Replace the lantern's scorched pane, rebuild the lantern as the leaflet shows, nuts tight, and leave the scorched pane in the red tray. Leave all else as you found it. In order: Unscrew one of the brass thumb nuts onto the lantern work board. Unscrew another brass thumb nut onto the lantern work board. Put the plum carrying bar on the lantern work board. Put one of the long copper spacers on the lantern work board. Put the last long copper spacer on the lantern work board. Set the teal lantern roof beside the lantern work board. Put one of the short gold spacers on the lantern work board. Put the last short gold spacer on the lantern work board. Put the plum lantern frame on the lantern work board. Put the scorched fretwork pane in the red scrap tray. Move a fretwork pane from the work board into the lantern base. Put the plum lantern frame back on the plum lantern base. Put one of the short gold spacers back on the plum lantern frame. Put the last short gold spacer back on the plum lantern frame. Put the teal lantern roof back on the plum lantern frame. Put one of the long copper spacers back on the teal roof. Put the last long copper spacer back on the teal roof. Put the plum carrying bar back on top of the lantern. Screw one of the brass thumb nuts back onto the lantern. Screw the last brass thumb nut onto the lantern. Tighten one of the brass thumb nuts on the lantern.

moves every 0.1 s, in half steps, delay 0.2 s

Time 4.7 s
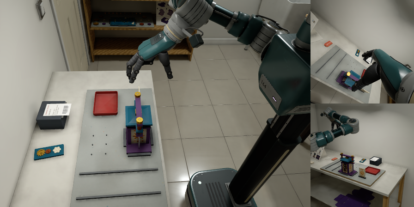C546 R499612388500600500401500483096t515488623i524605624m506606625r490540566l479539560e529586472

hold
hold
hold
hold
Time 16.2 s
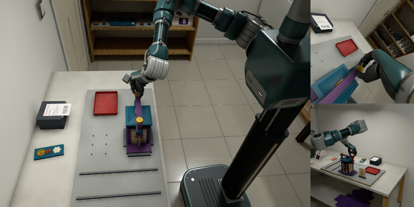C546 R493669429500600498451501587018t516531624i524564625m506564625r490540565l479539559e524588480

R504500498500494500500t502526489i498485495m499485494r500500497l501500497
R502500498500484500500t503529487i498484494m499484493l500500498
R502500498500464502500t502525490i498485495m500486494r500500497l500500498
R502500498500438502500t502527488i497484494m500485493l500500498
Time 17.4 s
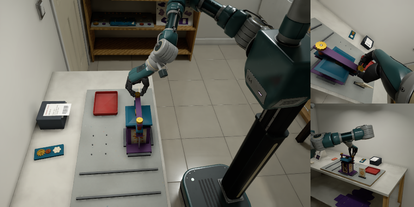C546 R493669429500600499404500474016t518532623i524563625m505563625r490541557l478541551e543594510

R504502498498428500500t497526489i498487495r500502499e522490516
R504502498498434498500
R504502498498436498500t499525491i498488496e505510506
R504502498500436500500e503534510
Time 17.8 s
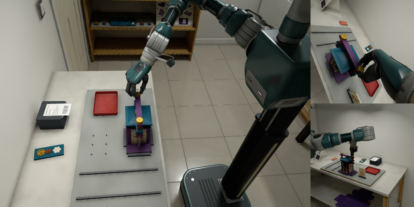C546 R493669429500600499431499428016t513532623i525561625m505564625r490543556l478542551e548592514

R502502500498438500500t503525490i497490496
R502502498498432498500t504525491i497491497m500486494
R502502498498424498500t504523491
R504500496498416498500t503524491
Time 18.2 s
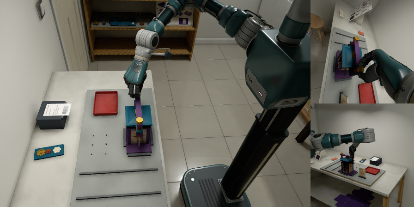C546 R493669429499600499469499405016t513531624i524561625m505564625r490543556l478542551e547598514

R504500496500406498500e454522460
R504500496500396498500t502525490i498489496
R504500496500390498500e435510428
R504500496498390498500
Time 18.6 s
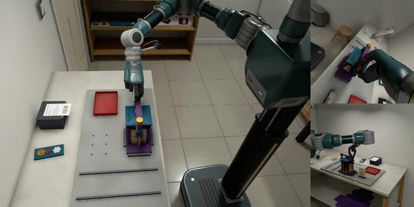C546 R493669430499600499531500405017t514531624i524562625m505563625r490543556l478542551e538602507

R503500494500390498500t502526490
R503500494500390498500t502527489i498488496m501486494e446506415
R503500494502390500500
R503498494502390500500e460494419
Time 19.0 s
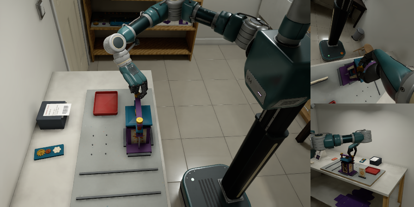C546 R493669430499600498588500453017t515531624i524561625m505563625r490543556l478542551e527604491

R506500495502390500500
R504498496502398498500e478490442
R504498496502432498500t500526490i497489496m499487495
hold
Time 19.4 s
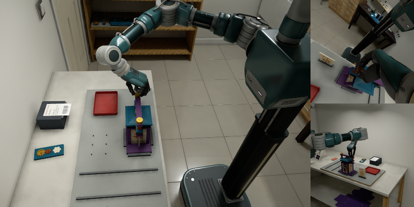C546 R493669429499600498597501525017t516531624i524561625m507563625r490543556l478542551e521603478

R506500495
Rt500524491
hold
R506500495502504500500t500513496i499494498m500493497
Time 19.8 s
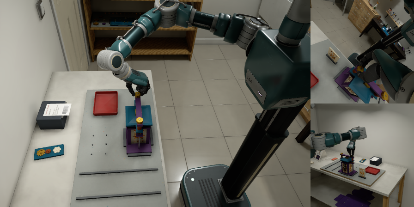C546 R492669429500600498593501537017t516531624i523562625m506564625r490543556l478542551e520602476

R506500495502510502500t500501500i500499500m500499500
R504500498500532502500t500499500i500501500m500501500
R504500498500566500500t500499500i500501500m500502500e511506529
R502500500500596500500t500499500i499502500m500502500
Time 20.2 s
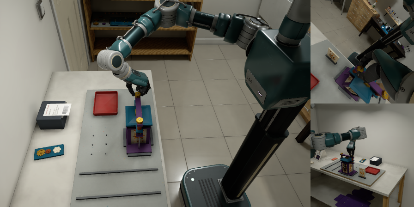C546 R493669429499600499596502529020t516529624i524564626m506565626r490543556l478542551e521602477

R504500500500612500500t500499500m500503500
R506500499498618500500t500499500m500502500e540508581
R506498499498618498500
R504496500498618500500e556496585
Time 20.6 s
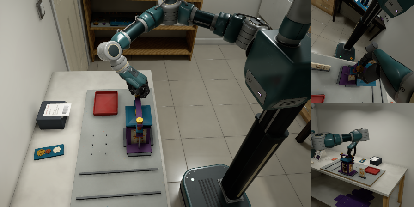C546 R493670429498600499590501457024t516527624i523566626m506567626r490543556l478542551e526604490

R504498498500620500500
R504498498500618500500i500501500r500499501l500499501e568488578
R506500497498616500500r500499502l500500503
R504498498498606502500e557470551
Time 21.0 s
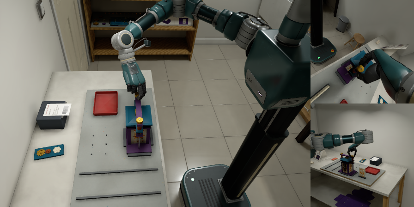C546 R493670430499600500530500404025t516527624i523566626m506568626r490543556l478541551e538603507

R504498498498588502500r500498506l500500503
R504498496500572502500i501500500
R504500496500564500500r500500504l501497504
R504498496500564500500t499499501r500500503l501498503e513492509
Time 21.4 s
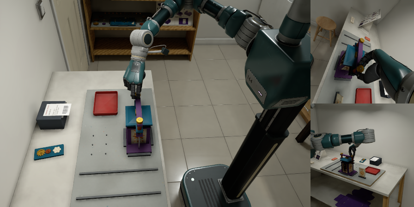C546 R493669430499600499466499406025t516527624i523567626m506568626r490541562l478541555e547597514

R504500498500564500500l501499503e511514511
R504500498500566500500t499500500i500501500r500500502e505530508
R502498498500568500500r500500502l500500502
R502498498500576500500l500500501
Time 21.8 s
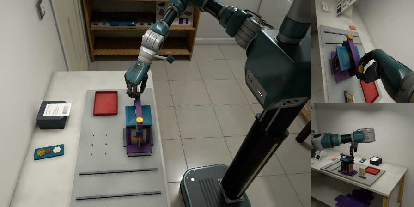C546 R493670429499600499430499429026t515526625i524567626m506568626r490541565l479539558e549598516

R502498496500584502500
R502498496500596502500
R500498496500608500500
R500498496500616500500e424500419
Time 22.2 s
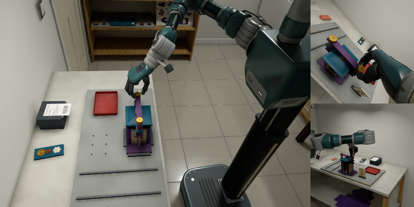C546 R493669429499600499402499479026t515527624i524568626m506568626r490541566l478539560e543601512

R502498496502620500500
R502498498502616500500t500505500i500494500m500494500e433504408
R504500500502610498500
R504500500502592498500i500494500m500494500e461498433
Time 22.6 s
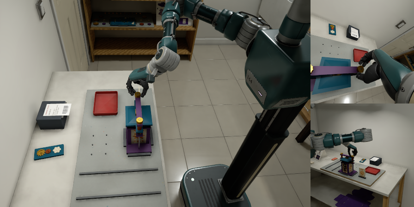C546 R493669429498600498417500556024t515528624i524566626m506567626r490541566l478539560e529602494

R504500498502558498500t501505499i499498499m500497498e475488450
R504500498502506500500t502512497i499495498m500494497r500500497l500500498
R504500500502446500500t503519494i498492497m499491495l501500497e519482534
R504498500500402500500t503517494r500500497
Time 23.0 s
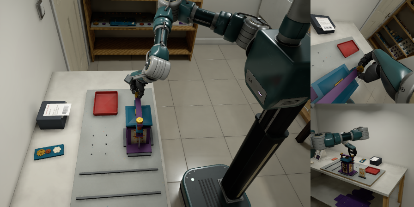C546 R493669429498600499446500584019t514530624i524563626m506565626r490541565l478539559e524600485

R504498500500384500500t502518494i498490497m500489496r500500497l501501497
R504498500500380500500r500500497
R504498500502378500500r500500497l500500498
R504498498500384502500r500500497l500500498e578504583
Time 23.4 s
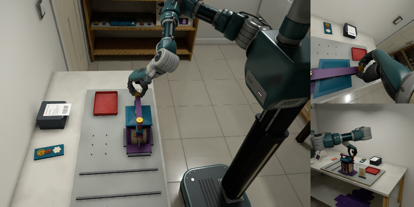C546 R493669429499600499404500527018t516531624i524563625m506564625r490541561l479540555e534599501

R504500498500394502500
R504500498500404500500m499490496r500501497l500501498
R504500498500414500500
R504500500498424500500
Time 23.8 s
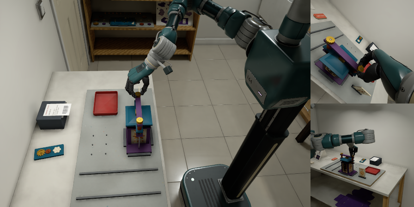C546 R493669429499600500411499454018t515531624i524563625m506564625r490541558l479540553e546599514

R504500500498430500500r499501499l500501499e511492507
R502500500498432500500
R502500498500432500500e489496491
R502500498500432500500
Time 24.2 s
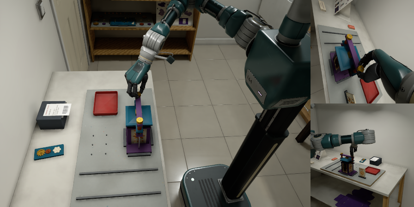C546 R493669429499600499445499417017t515531624i524563625m506564625r490542557l478541551e549598516

R502500498500432500500
R502500498498422500500
R502498498500408500500e456520462
R502498498500396500500
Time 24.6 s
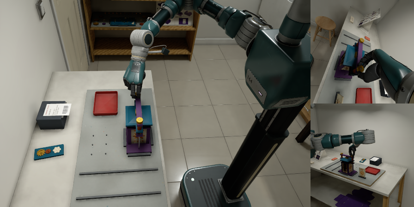C546 R493669430499600499490499400017t515530624i524563625m506563625r490542556l478542551e545601513

R502498498500386502500
R502498498500382500500t500518494i499491497r500501499e432512420
R502498498500380500500
R502498496500380500500e439498405
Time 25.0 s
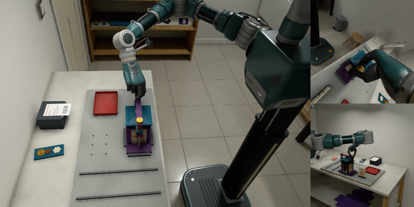C546 R493669430499600499561500421017t516530624i524563625m506563625r490542556l478542551e533604500

R502498498502378502500
R502498498502378502500e458490414
R502498498502380502500
R502498498502402502500
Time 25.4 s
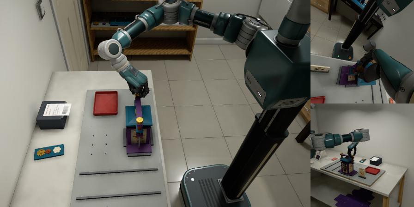C546 R493669429499600498600501493017t515530624i524562625m506563625r490543556l478542551e523603483

R502498498504444502500
Rt499518494
hold
hold
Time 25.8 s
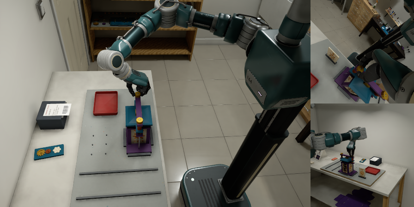C546 R493669429499600498593501537017t515530624i524562625m506563625r490543556l478542551e520603477

R504498498500506502500t499515495i499493498m500493497
R504498498500518500500t500506498i499497499m500497499
R504498498500550500500t500499500i500501500m500501500e506504518
R504498498500582500500t501499500
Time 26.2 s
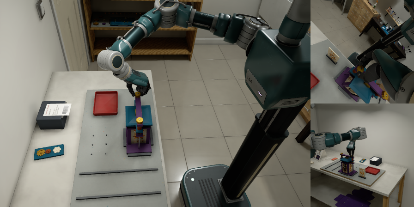C546 R493669429499600499595501532018t514530624i524562625m506564625r490543556l478542551e521603477

R504498500500604500500t501498500i500502500m500502500e526508560
R504500500500614500500t501498500i500502500m500502500
R504500500500618500500m500502500e548502586
R504500500498620500500
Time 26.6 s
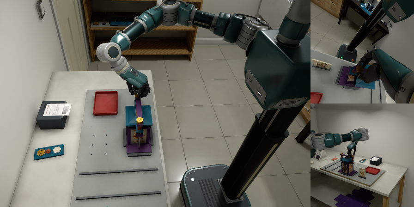C546 R493669429499600499594501467023t515527624i524565625m506566625r490543556l478542551e525604488

R504498500498620500500e565494590
R504500500500618500500i500501500r500500501l500500501
R504498498500616500500r500499502l500499503
R504500498500614502500i499501500r500497503l500498504e564476560
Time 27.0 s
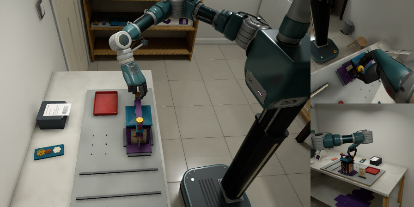C546 R493669429499600499548500412025t515526624i525566625m506567625r490543556l478542551e534604501

R504500498500598502500r500498505l501498505
R504500498498578502500e535468525
R504500498500566502500l501500504
R504498498500564502500r500500502l500500502e519484514
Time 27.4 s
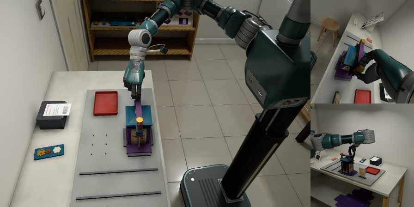C546 R493669430499600499472499404025t515526624i524567625m506567625r490540561l478539557e546598514

R506498495500564500500r500500502l500500502e513510513
R504500498498566500500r500500502e511528513
R502500498500568500500r500500502l501500501e500532504
R502498498500574500500r500500502
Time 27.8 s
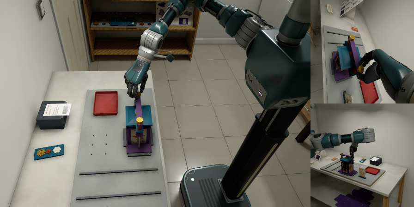C546 R493669429499600499433499425026t515526624i524567625m506567625r490540564l478539559e549598516

R502496496500584502500
R500498496500592502500r500500501
R500498496500602500500e440500445
R500500498500612500500
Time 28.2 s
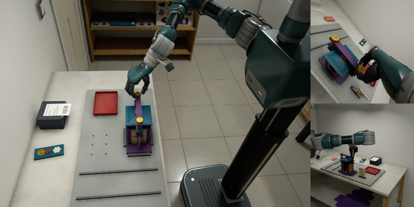C546 R493669429499600499404499472026t515526624i524567625m506567626r490540566l479539560e544601513

R502500498502618500500e421498409
R504500498502620500500t500502500i500497500m500497500
R502498498502614498500t500504500i500495500m500495500e439510409
R504500498502602498500t500504500i500495500m500495500e455504424
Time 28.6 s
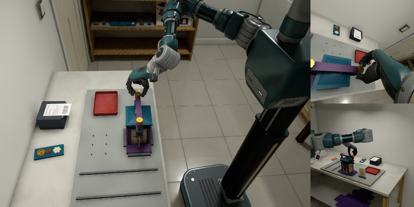C546 R493669429498600498413500549025t515527624i524567626m506566625r490540566l479539560e530602497

R504500498502570498500t500501500i500496500m500499499e470490443
Rt501506499i500498499m500496498l500500499
R504498500502470498500t502512497i499495498m500493497r500500497l500500497e510484517
R506498499502416500500m500492497l501500497
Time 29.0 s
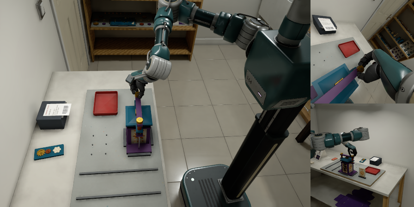C546 R493669429498600498448500585020t514529624i524562626m506565626r490540566l479539560e524601485

R506498499500386500500t502512497i499493498m500491497r500500497
R504498500500380500500t500513496r500500497l501501497
R504498500500380500500t500515496i499492498m500491497
R504498498500382502500t500517495i498491498r500500497l500500498e581502591
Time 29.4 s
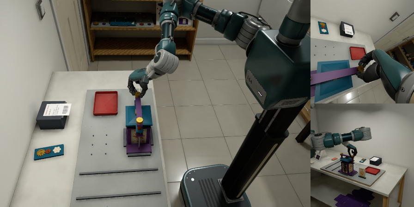C546 R493669429499600499406500534018t517530624i524562625m506564625r490540562l479539556e533600500

R504498498500390502500t500517494i498491497m500490496r500501497l500500498
R504500498500400500500t499517494l500500498
R504500500500410500500r500501498l500501498
R502500500498420500500
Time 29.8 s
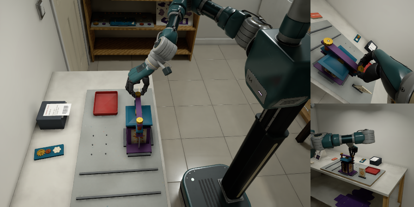C546 R493669429499600500409499459017t516530624i524562625m507564626r490541559l479540553e546600514

R502500500498428500500m499490496r500501498l500501499e515490511
R502500500498432500500
R502500500500432500500
R502500500500430500500r499501499l500501499e485502487
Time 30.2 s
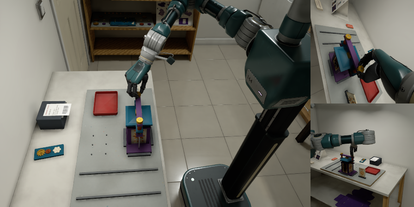C546 R493669429499600499441499419017t515530624i524562625m506564626r490542557l478541552e549599516

R502500498500428500500
R502498498500422500500
R502498498500410500500
R500498498500398500500
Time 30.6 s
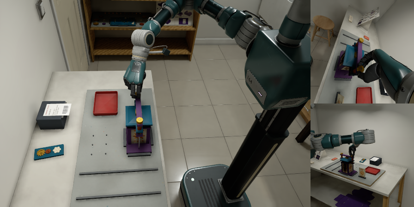C546 R493669430499600500487499401017t515530624i524562625m506563625r490542556l478542551e545600513

R500498498500388500500t500515496i499493498m500492497r500501500e435514434
R500498498500382500500t500517495i499492498m500491497
R502498496500380500500m500491496e433504412
R502498496500380500500
